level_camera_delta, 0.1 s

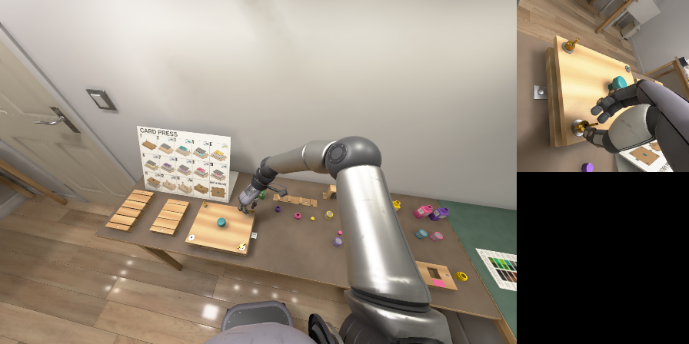R -34 603 337, 0 100 1, -85 1 -53, 15, tips 13 26 104, 20 54 105, 6 53 105, -8 34 56. Base. Head -5 49. Camera 1493, 0 75 66, 100 0 0

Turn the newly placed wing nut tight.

R502503500499435499498t500500500i500500500m500500500r500500499 B500500500
